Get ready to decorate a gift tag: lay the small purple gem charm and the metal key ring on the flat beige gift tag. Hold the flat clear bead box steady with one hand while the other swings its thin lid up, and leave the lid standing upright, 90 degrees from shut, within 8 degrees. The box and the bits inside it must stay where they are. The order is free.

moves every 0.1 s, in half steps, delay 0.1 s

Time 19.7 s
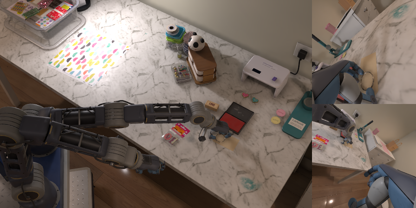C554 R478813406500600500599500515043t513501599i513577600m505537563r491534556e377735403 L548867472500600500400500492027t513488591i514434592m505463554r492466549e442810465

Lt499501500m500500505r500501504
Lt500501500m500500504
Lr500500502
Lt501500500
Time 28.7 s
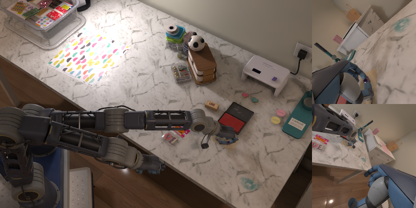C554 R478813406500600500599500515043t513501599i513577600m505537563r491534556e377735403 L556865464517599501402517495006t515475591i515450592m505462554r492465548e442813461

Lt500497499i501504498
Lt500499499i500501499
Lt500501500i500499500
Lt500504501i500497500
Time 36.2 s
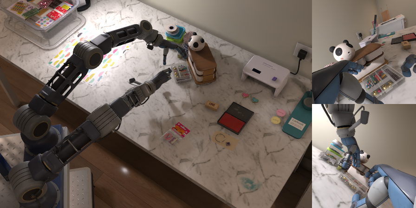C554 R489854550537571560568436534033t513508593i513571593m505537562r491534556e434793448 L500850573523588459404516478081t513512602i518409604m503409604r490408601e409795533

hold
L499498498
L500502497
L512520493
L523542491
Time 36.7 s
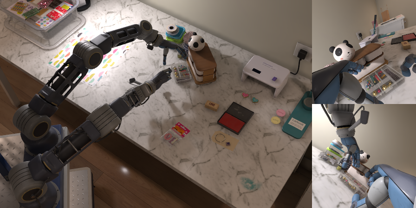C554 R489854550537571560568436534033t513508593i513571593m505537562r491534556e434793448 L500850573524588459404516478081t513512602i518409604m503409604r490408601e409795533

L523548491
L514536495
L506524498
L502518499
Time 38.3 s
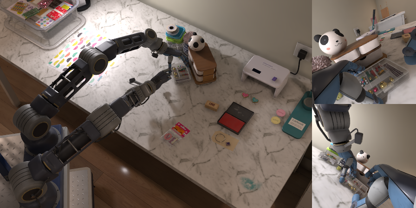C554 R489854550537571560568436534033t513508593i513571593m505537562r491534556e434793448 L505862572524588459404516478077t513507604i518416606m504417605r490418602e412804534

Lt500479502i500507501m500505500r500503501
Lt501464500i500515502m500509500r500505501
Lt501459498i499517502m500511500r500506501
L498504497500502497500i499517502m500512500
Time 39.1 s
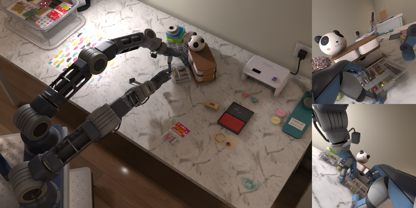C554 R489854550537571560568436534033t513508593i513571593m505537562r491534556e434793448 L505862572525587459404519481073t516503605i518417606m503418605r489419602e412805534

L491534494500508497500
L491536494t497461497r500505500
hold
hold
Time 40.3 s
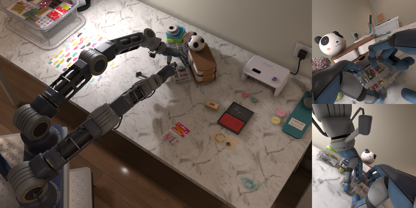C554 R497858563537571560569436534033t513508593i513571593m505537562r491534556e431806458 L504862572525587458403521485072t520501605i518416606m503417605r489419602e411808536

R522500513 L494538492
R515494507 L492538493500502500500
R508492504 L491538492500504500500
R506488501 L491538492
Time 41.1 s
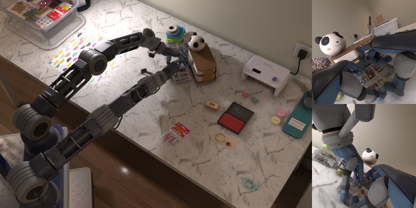C554 R502857567536572560569436535037t513504594i513571593m505537562r491534556e429814463 L504862572526587457403522487071t521499605i518415605m502415605r489417602e411809536

R506476498t500505498
R503476498t500506497
R503476498t500507497 L494538492
Rt501508496
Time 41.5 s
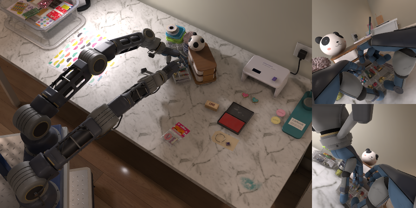C554 R502856567536571560568436535038t511503594i513571593m505537562r491534556e428814463 L504863572526586457404523487071t522498605i519415606m502415605r489417602e411809536

R505476496t503508496
Rt504509496
Rt503509495
Rt503509495
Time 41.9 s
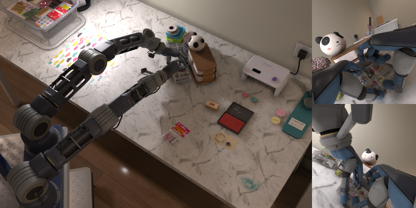C554 R502856567536571560568436535036t512505593i513571593m505537562r491534556e428814463 L504863572527586457404523487070t523498605i519415606m502414605r489417602e411809536

R505476496 L494538492
R502492499t499497501 L494540492
Rt498494503
hold
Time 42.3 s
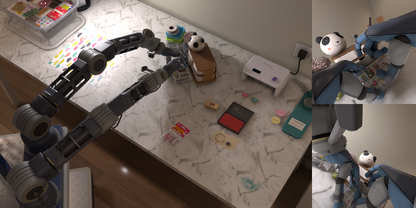C554 R503853567537571560568436534029t514512590i513571593m505537562r491534556e428812463 L504863572527586457404524487070t524497605i519415606m502415605r489417602e411809536

hold
hold
R486504491503504490500t500499500
R473510483506506481500e515486479
R475520483508508477500e514506485
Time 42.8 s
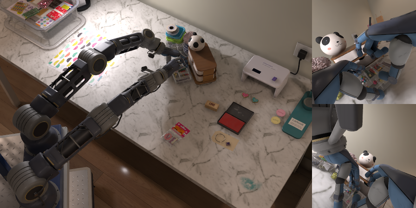C554 R502853566539570560567434533033t513508592i513571593m505537562r491534556e429811462 L504863572527586457404524487070t524497605i519415606m502415605r489417602e411809536

R488528491507508480500e502528503
R503522498505504486500e497532510
R514508502e498526507 L494540492
R518496501 L494542492502502506500
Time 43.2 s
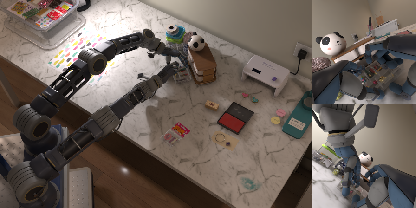C554 R500858564551561561559424527034t513507592i513571593m505537562r491534556e430815461 L504863572527586457404524487070t524497605i519415606m502415605r489417602e410809536

R512492503 L494544492502504506500
R511486502t500501500 L491546492t492466497r501507501
R510480500 L493548490
R510478500t499503500 L493548490
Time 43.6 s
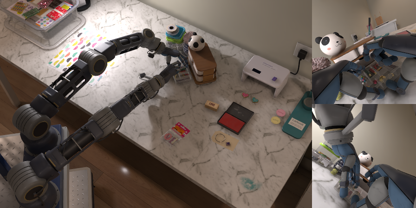C554 R502857565551561561559424527036t514505592i513571593m505537562r491534556e430816462 L503863572527586457404524488070t525497606i519414605m502414605r489417602e411810537

R508478501t498504499
R507476500t498506499 L493550490
R506474501t498507498 L493550490t490468496i498522503r501507501
R506472498t499508498
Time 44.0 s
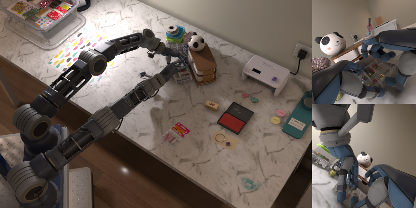C554 R503855565551561561559424528038t513503594i513571593m505537562r491534556e430816462 L504863572527586457404524488069t527495606i519413605m502413605r489416602e411810537

R506470498t499509497
Rt500510496
Rt500511495
R504474499t501511495
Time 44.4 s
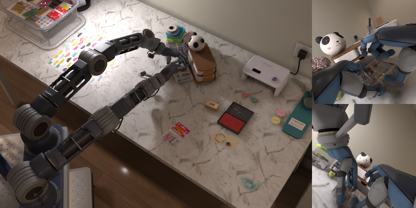C554 R503855565551561561559424528038t511503594i513571593m505537562r491534556e430815462 L504863572528586457404525488069t529494605i520413605m502413605r489416602e411810537

Rt502511495
Rt503511494
R506472498 L492550489507502510500
R507470500t503510494 L492552489514502512500
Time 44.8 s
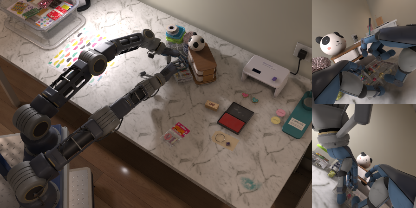C554 R503855565551561561559424528036t512505594i513571593m505537562r491534556e430815462 L504863572528586457404525488069t529494605i520413605m502412605r489415602e411810537

R504492499t501503497 L490554490514502512500
R502494499t500499499 L491556492511502512500
R502494499t500497500
Rt499496500 L491556492506500511500
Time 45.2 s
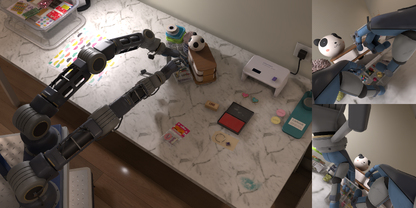C554 R504851565551560561558423527025t516516589i513571593m505537562r491534556e430813462 L504863573526589463404524490070t530494605i520410604m502413605r489416602e411807536

Rt499495500
Rt499495500
Rt500495500
Rt500496500
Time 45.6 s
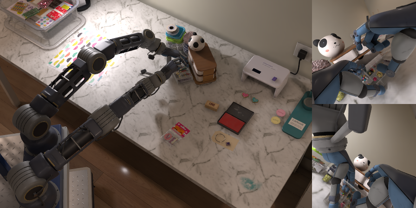C554 R504851565551560561558423527030t515511591i513571593m505537562r491534556e430813461 L504863573526589464404524490070t530494605i521410604m502413605r489416602e411806536

hold
R501500502t501498500
R506498501 L491552492
R511498502t501499500 L493548490
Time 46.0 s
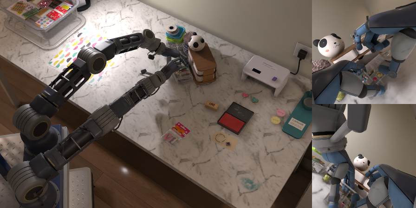C554 R504851565551560561558423527035t515507591i513571593m505537562r491534556e430813462 L504863573526589464404524490069t530493605i521410604m502413605r489416602e411806536

R514498502t501500500 L493544490501500512500
R517500503t501502500 L494538492498502511500
R518498501t499503500 L494532492498502511500
R518496501t497504500 L492526493497502512500t488470496r501507501
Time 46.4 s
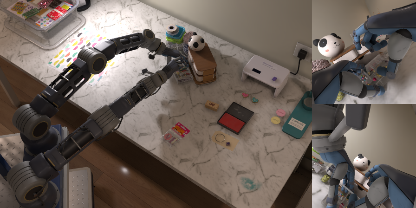C554 R505850565551561561559424527037t520504591i513571593m505537562r491534556e429815462 L504863573526589463403524489070t528493605i520410604m502412605r488415602e411807536

R514496499t495505500 L492520493497502512500
R513498498 L491516494
Rt494505500 L490518493499502508500
Rt494505501 L490518493
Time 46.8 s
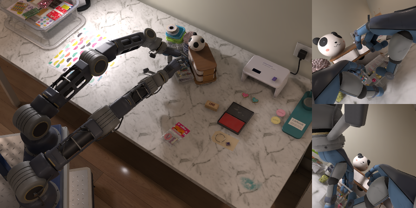C554 R507850565550561561559424528036t523505591i513571593m505537562r491534556e429815462 L505863573524588460403521488070t526493606i519410604m501411605r488414602e412809535

Rt492505501
Rt492505501
R509502498t491505501
R502504499t491506501
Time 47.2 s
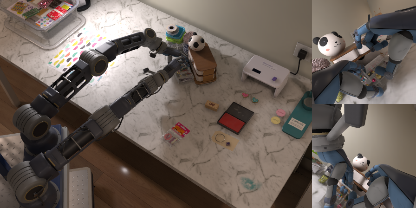C554 R507849565550561561559424528035t522506591i513571593m505537562r491534556e429815462 L505863572524588460403521487070t525493606i519410604m501411605r487414602e412809535

R493506498t490506501 L491520494502506506500
R489506498t490506500 L490520497502508506500
R490502497t490505500 L490520497502510506500
R493500498 L490518500502512509500
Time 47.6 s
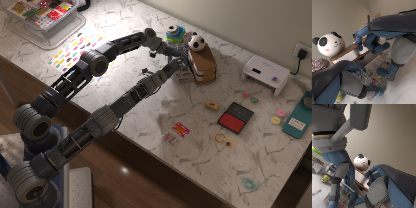C554 R505850566551561561559424527032t518509592i513571593m505537562r491534556e429814462 L505863573524588459403521489070t526493606i519410604m501412605r488415602e412811535

R495498496t492502499 L489518498502514509500
R495498496t493501499 L488518497e509582496
Rt493500499 Le505562496
Rt496500499 Le503542498
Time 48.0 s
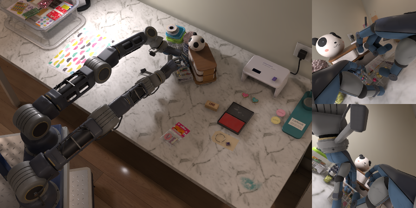C554 R503851566551560561559423526031t513510592i513571593m505537562r491534556e429813462 L505863573521588458402521495069t528494605i519411604m501412605r488416602e414823535

Rt497500499e502502499 L488518494502504509500e503536498
Rt498500500
Rt499500500
hold
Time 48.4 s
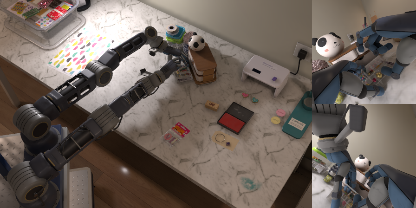C554 R503851566551560561559423527033t511508592i513571593m505537562r491534556e429813462 L504863573521588458402521495069t527494606i519411604m501412605r488415602e414828535

Rt501500500
R499498498e498502501 L486518495e498480501
R496498498e500500500 L484518495502506506500e500464503
R494498499t500501500e502500499 L482516493
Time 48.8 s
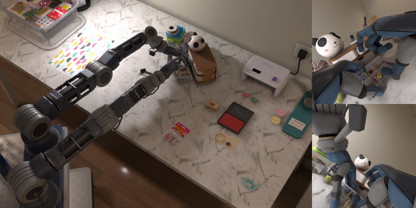C554 R503851566551560561559423527034t513507592i513571593m505537562r491534556e429813462 L504863573521588458402521496070t526494606i519411604m501412605r488415602e414826535

R496496498e503500498 L482512493502504509500t496480499i498515504m502512501r501504501
Rt500501500 L485506493501502512500t499495500i500503501m500503500r500501500
L488500494501500512500t501502500i500499499m500499500r500499500
L492494493502498509500t501504501i500497499m500498500r500498500
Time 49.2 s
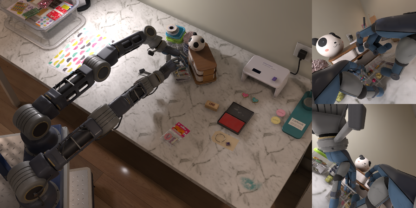C554 R502851565551561561559424527034t514507592i513571593m505537562r491534556e429812462 L502862573519589458402519497071t526494606i519410604m501410605r487413602e413819536

L494490495502498506500t501506500i501495498m501498499
L496490495501496504500i501497499m501499499r501499501
Rt500500501 L498492497501496502500r501499501
L498492497i500502501
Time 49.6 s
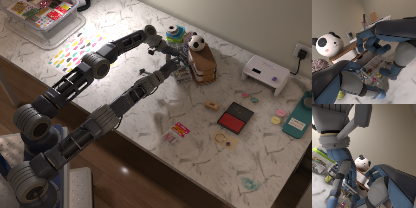C554 R502851565551560561559423527033t514508592i513571593m505537562r491534556e429812462 L502862573516590458401515494081t527499606i519405602m500406603r487410601e413813535

Li500504502r501500500
hold
Lr501501500
Li500502501m502502500
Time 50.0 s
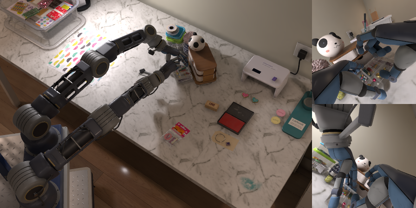C554 R502851565551560561558423527034t515507593i513571593m505537562r491534556e429812462 L501861573516590459401515493081t527500606i520407603m500405603r488408602e413811535

L496494501499494496500
L494490505494486489500i500502501
L490486507492480486500
L488488507492480486500m501502500
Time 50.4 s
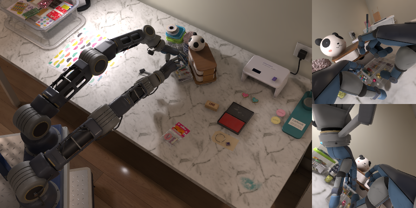C554 R502851566551560561558423527034t515507593i513571593m505537562r491534556e429812462 L501860573521588458402518488080t527500606i520408603m501406603r488409602e411806535

L489486508492482486500r499500500
Rt499500500 L491488514489486486500i500499500
L493490515488488484500t497505499m500502501r500499499
Rt498500500 L493492515488490484500t492508499i499500500m501501502
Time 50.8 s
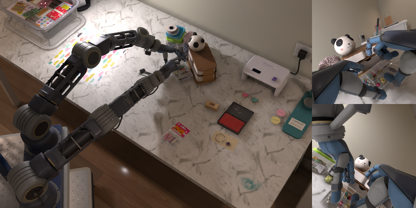C554 R502851565551560561558423527034t515507593i513571593m505537562r491534556e429812462 L500858575536582456407526474079t527500606i520409604m502407603r488409602e405799538

L499490516487492482500t490509498r501499500
L505492514486494481500t491507498i499499500r501500500
L512494509489496486500t494505498
L515496504495498494500t496503499
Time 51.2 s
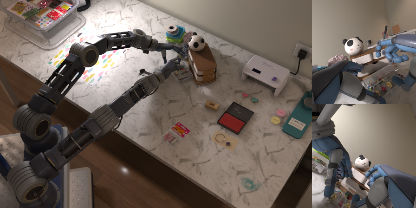C554 R502851566551560561558423527034t513507593i513571593m505537562r491534556e429813462 L500856579548573451413535466081t517509604i519410604m503408605r489408601e402803542

L512498499
hold
L500498497
hold
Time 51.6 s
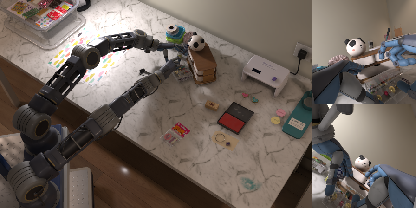C554 R502851566551560561558423527034t513507593i513571593m505537562r491534556e429812462 L503856579551570450414536464081t514513603i518410604m503408605r489409601e403806542

Lt498499500
hold
L499498498
hold
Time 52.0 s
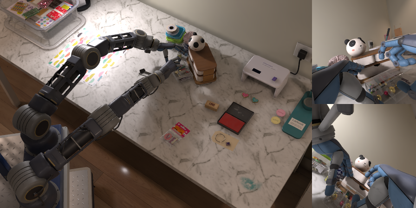C554 R502851566551560561558423527034t513507593i513571593m505537562r491534556e429813462 L503856579551570450414536464081t513512603i518410604m503408605r489409601e403806542

hold
L498490497501496492500
L494478492501488484500
L498472494501486482500
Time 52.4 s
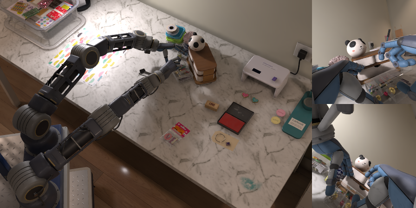C554 R502851566551560561558423527034t513507593i513571593m505537562r491534556e429813462 L503855579554568451416540462081t512512602i518410604m503408605r489409601e402805542

L509478498503486480500t501500500
R500502497498500504500 L510488500502490486500
R501508494494500509500
R501512492495498514500
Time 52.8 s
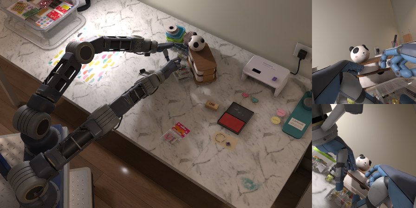C554 R502852565550562560560425528034t513507593i513571593m505537562r491534556e429812462 L505851579565562457425549456081t513512602i518410604m503408605r489409601e397802544

R502514493498494514500
R509510498498496511500
R515504504498498507500
R518496507
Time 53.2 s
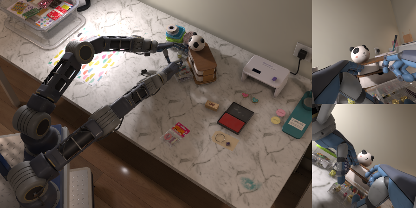C554 R504855565543568560566431531034t513507593i513571593m505537562r491534556e430813461 L505851579565562457425549456081t513512602i518410604m503408605r489409601e397802544

R521492505
R514484502 L494500499
R504478499500500497500 L489506498502500499500
R500480497 L490512497
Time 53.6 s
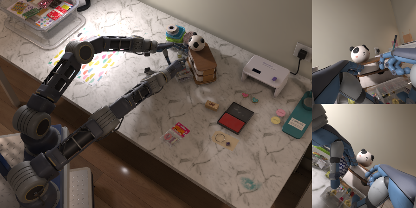C554 R508853566542568560566432531034t513507593i513571593m505537562r491534556e429817463 L504852579565562457425549456081t513512602i518410604m503408605r489409601e397802544

L495514496
R499496498502500499500 L498510497
Lt499500500
hold
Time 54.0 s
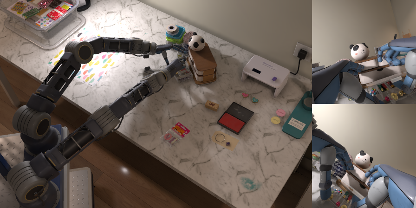C554 R508851566543567560565431531034t513507593i513571593m505537562r491534556e429816463 L503854579566562457425549456081t515512603i518410604m503408605r489409601e396803545

hold
R505506484496500505500 L499500498t497501500
R510514470496500511500
R512516466494500512500 Lt496501500
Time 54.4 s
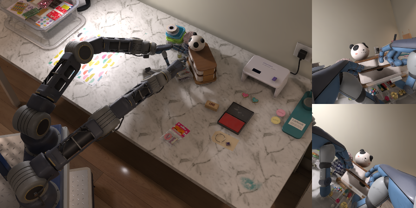C554 R509853564542569559567433532034t513507593i513571593m505537562r491534556e429815462 L503854579566562457425549456081t514512603i518410604m503408605r489409601e396803545

R509518471494500512500
R504516482496500508500
R500514490 Lt496500500
R495510494 Lt499500500
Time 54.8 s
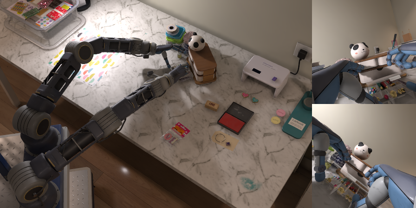C554 R510856559536574557571438534033t513508593i513571593m505537562r491534556e432813459 L503855579566562457425549456081t512513602i518410604m503408605r489409601e396803545

R492508496 L502496499t501499500
R490506497t498497500
R490504497t498496500 L502498499t502499501
R490504497t498495500 L500498500
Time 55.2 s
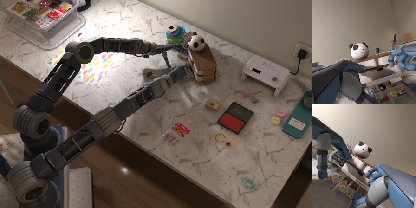C554 R509857558536574557571439534031t514510592i513571593m505537562r491534556e432811458 L503855579566562457425549456081t512513602i518410604m503408605r489409601e396803545

R490502497t498495500 L500498500
Rt499494500
L500496497t500498501
R496504498t499494500
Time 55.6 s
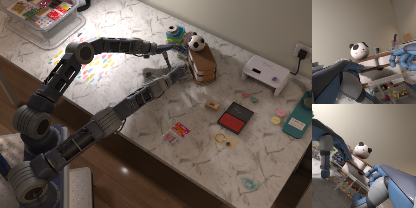C554 R508857558536574557571439534032t513510592i513571593m505537562r491534556e433810457 L504855579566562457425549456081t513513602i518410604m503408605r489409601e397804545

Rt499493500
hold
Rt499493500
hold
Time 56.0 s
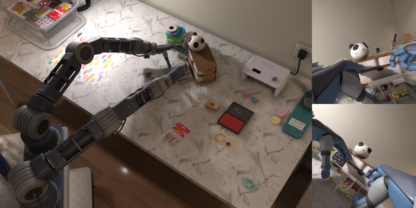C554 R508857558536574557571439534032t514509592i513571593m505537562r491534556e433810457 L504855579566562457425549456081t513513602i518410604m503408605r489409601e397803545

Rt499493500 Lt500497501
hold
R494506499t499492500 L498494497t500497500
R493506498 L494490492
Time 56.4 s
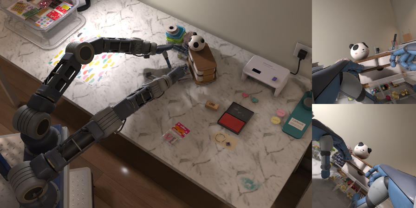C554 R508857558536574557571439534033t514508592i513571593m505537562r491534556e433810457 L504855579566562457425549456081t513512603i518410604m503408605r489409601e397803545

R489506496t498492499 L496486495t499498500
R489506496 L504486502t499501500
R492504496 L508492504t500502500
R496498495t498494499 L508498504
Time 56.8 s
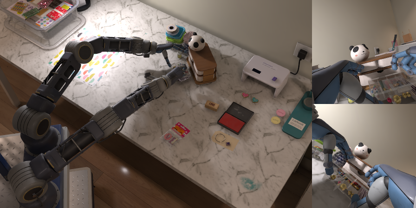C554 R507856557536574557571439534035t514507592i513571593m505537562r491534556e433808456 L504853579566562457425549456081t512511603i518410604m503408605r489409601e396802545

R500490497502500496500t499494499 L504504502t500501500
R507480500506500491500t500496499 L501510502
R510472500506500488500t502498499 L497508500
R509466498507500485500t501504501 L497502500
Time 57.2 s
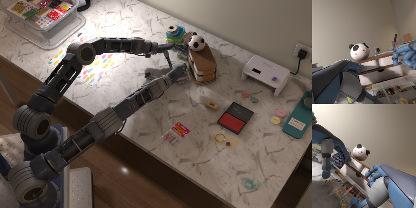C554 R508854557539571558569435533040t513501592i513571593m505537562r491534556e434808455 L505854579566562457425549456081t513512603i518410604m503408605r489409601e398804545

R512464499508498484500t500506501
R514464499509494486500t498505501i500501501
R520462497511494484500t499498506i500506507
R523458498510498483500t499495507
